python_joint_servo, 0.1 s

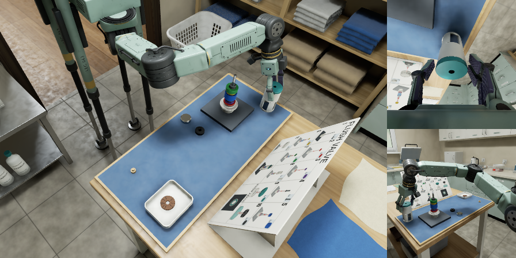R joints 15 108 -83 93 -89 85 -123, 734 327 109, 32 14 -94, -40 92 0, 74. Torso joints 618. Base. Camera 1074 -384 804, -44 41 -80, 64 77 5
arm.servo_j([0.256, 1.879, -1.442, 1.626, -1.549, 1.485, -2.147])
arm.gripper.move(0.074)
torso.move(0.618)
base.move(0.000, 0.000, 0.000)

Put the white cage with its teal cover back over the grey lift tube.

arm.servo_j([0.261, 1.862, -1.458, 1.644, -1.567, 1.466, -2.136])
